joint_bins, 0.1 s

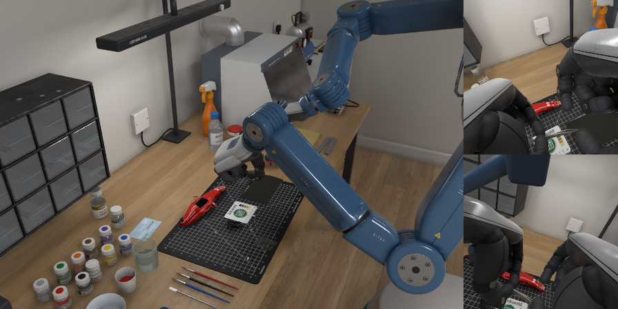R joints 80 6 -103 104 -153 77 -59, 649 253 940, 14 34 -93, 99 -6 13, 14, tips 24 41 154, 25 92 156, 9 61 106, -14 57 94, -31 55 85. L joints 12 24 4 115 40 -94 20, 658 310 903, -14 -34 -93, -99 0 14, 0, tips 25 -55 154, 27 -74 157, 9 -64 88, -14 -61 79, -31 -59 72. Torso joints 427. Camera 238 1201 1568, 40 -76 -51, -89 -46 -1

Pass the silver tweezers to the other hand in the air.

127 127 128 127 128 128 128 25 128 128 128 128 128 128 128 128 128 128 128 128 128 128 128 128 128 128 128 128 128 128 0 128 128 128 128 128 128 128 128 128 128 128 128 128 128 128 128
